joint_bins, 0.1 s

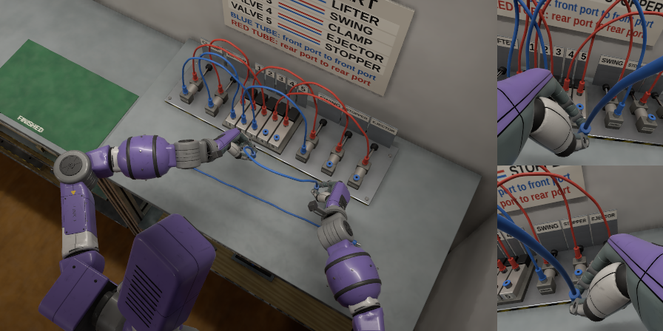R joints 129 55 -100 103 63 -37 96, 637 -131 146, 20 66 -72, 96 -29 0, 1, tips 12 35 125, 16 57 126, 6 45 63, -10 43 56. L joints 124 49 -92 104 56 -44 103, 637 84 147, 20 -66 -72, -96 -30 0, 0, tips 11 -37 124, 17 -58 126, 7 -44 63, -10 -43 55. Torso joints 358. Base. Camera 64 -297 1482, 36 25 -90, 52 -86 -3

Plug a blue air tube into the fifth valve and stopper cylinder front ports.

128 126 129 128 127 127 130 0 127 124 130 127 131 130 128 129 127 128 128 128 128 127 128 127 128 128 128 0 127 131 130 127 125 130 128 127 127 128 128 128 128 128 128 128
